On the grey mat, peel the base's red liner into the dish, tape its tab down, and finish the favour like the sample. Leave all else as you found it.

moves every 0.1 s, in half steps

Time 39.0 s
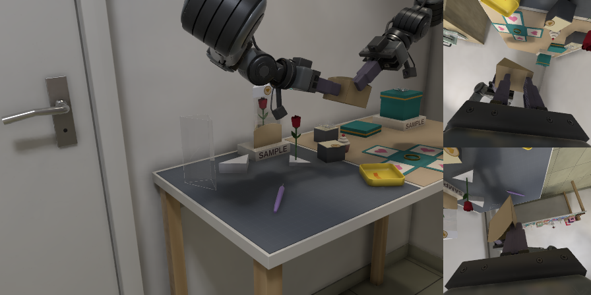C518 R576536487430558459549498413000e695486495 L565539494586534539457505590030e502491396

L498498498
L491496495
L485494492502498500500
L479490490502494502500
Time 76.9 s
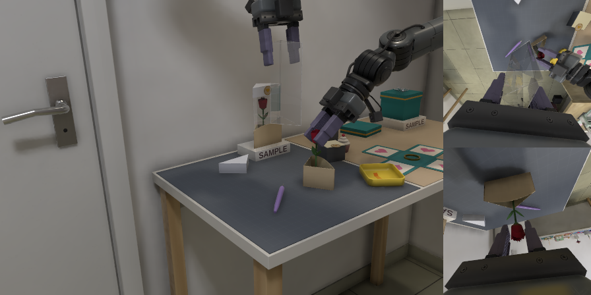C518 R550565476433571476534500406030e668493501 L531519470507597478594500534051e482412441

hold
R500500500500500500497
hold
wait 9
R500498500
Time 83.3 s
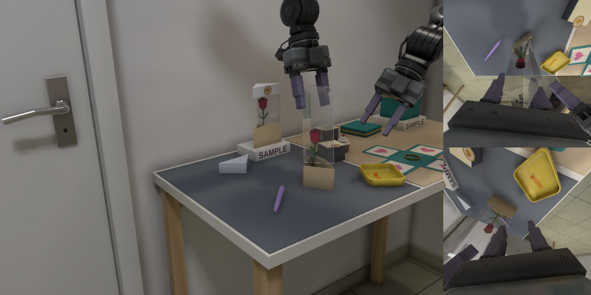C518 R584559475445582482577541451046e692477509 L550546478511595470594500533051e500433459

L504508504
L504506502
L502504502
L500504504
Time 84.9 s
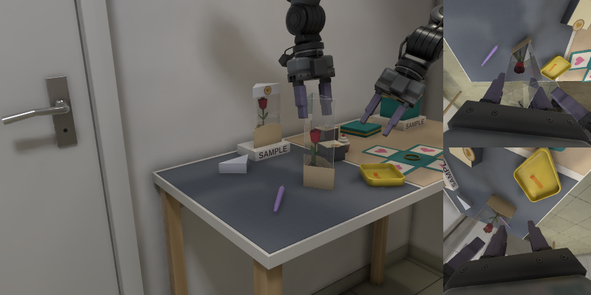C518 R584559475445582482577541451046e692477509 L551551477508597478594500533051e500437458

hold
hold
hold
L500512500
L500526500
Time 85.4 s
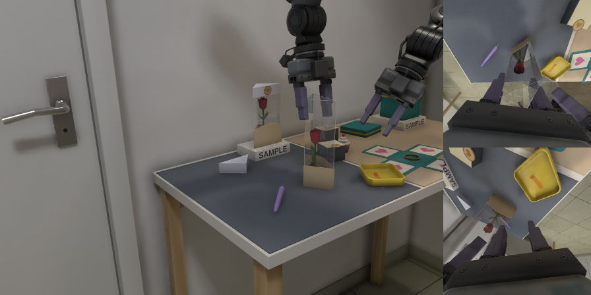C518 R584559475445582482577541451046e692477509 L551552477508597478594500533051e501437458

L500532500
L500530500
L500526500
L500524500e509508505
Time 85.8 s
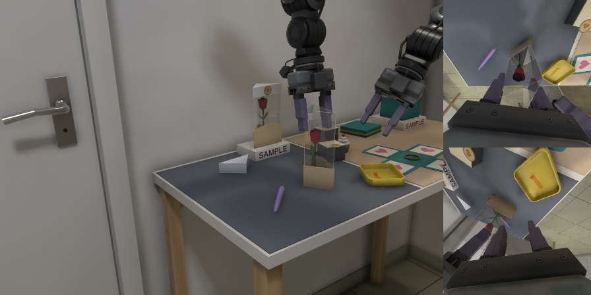C518 R584559475445582482577541451046e692477509 L551559477508597478594500533051e503442458

L500514500e507502505
Le502500502
hold
hold
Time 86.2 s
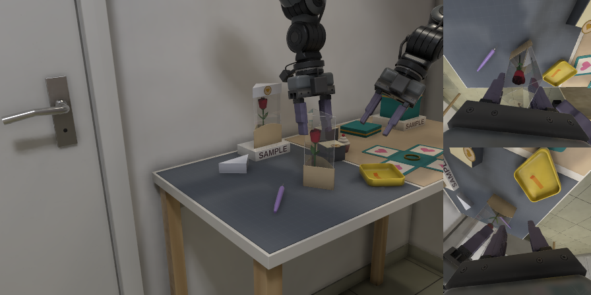C518 R584559475445582482577541451046e692478509 L551561477508597478594500533051e503442459

L500500500500500500517
hold
hold
hold
hold
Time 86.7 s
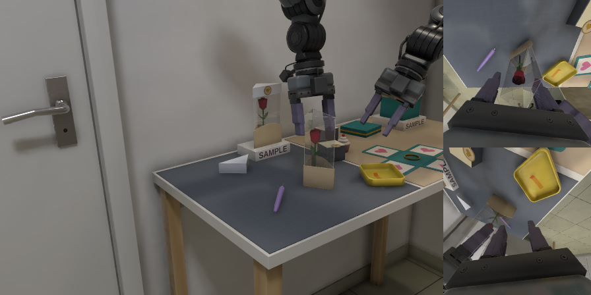C518 R584559475445582482577541451046e692478509 L551561477508597478594500533068e503442459

hold
R498502504502498498494 L500494500
R493506527509490493500 L498470504
R483510552519480486500e451500533 L493442513500498500500
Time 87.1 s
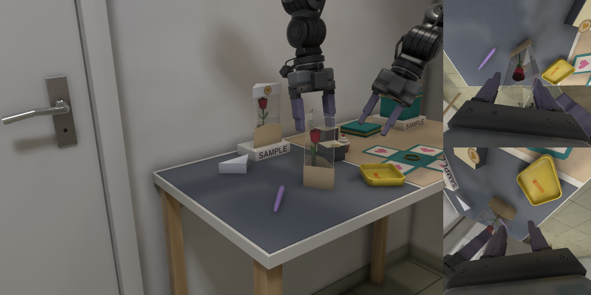C518 R583560479449585483581540457044e690478510 L551556478508597478594500533068e503440459

R481514564524470479500 L476428525500486504500
R483514564528462475495 L459430532501470508500
R484512562527460471500 L449454533501456510500
R486512560525458469500 L443482534501448512500
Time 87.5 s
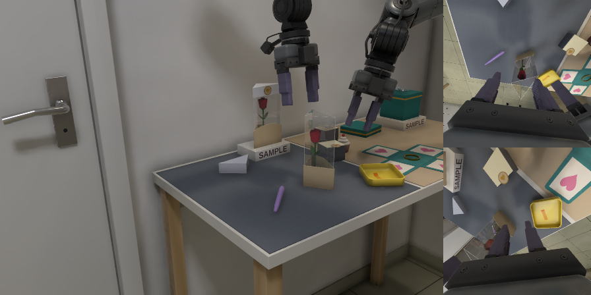C518 R579563493470595490595529489035e673478519 L542544485507598481582505556068e496432456

R486514560523458469500 L443500534503444514500
R486516562521458470500 L447508532503442514500
R485522564517458470500 L453514527503442512500
R483530564513462470500 L456518525503444510500
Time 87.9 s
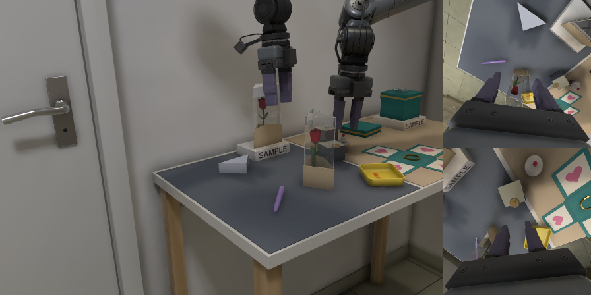C518 R576567507494600498597506523035e651476524 L531546491505599486550510586068e493434453

R488542543508476481500 L458524524505444510500e493518489
R496548517 L460528522505444510500
R504534502 L466532522505442508500
R500512500 L466534522505442508500
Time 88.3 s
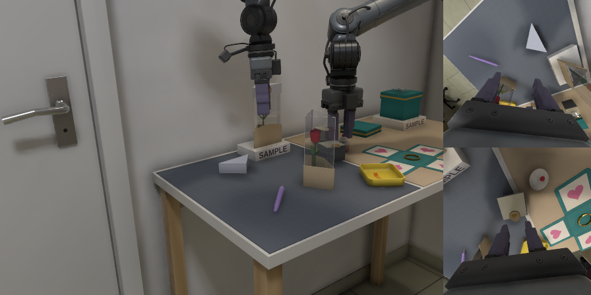C518 R575575511500600500595500530035e642477522 L522552497504600491508509599068e492439450

L464536522505444508500
L464540522505444508500
L466544522507442505500
L462548522507442505500
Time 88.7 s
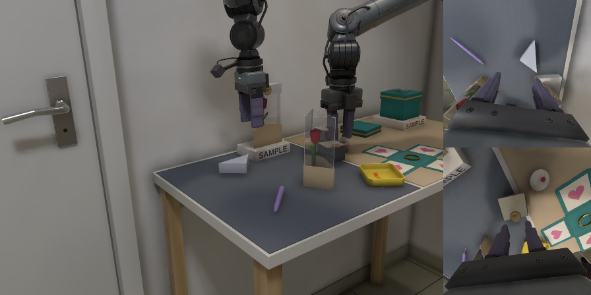C518 R575575511500600500595500530035e642477522 L514561502502600496464504593068e493448448

L460556522507444505500
L462564524506450503500
L475566515504468502500
L489558507502488502500
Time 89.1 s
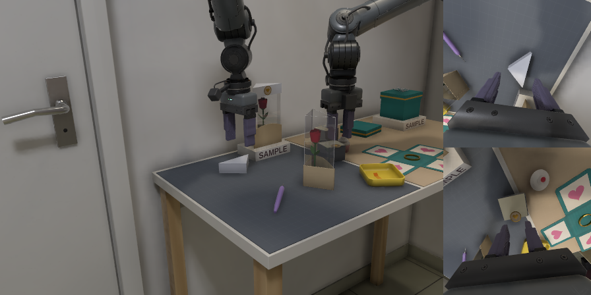C518 R575575511500600500595500530035e642477522 L508575505500600499437501578068e499458448

L498534502
L500512500
hold
hold
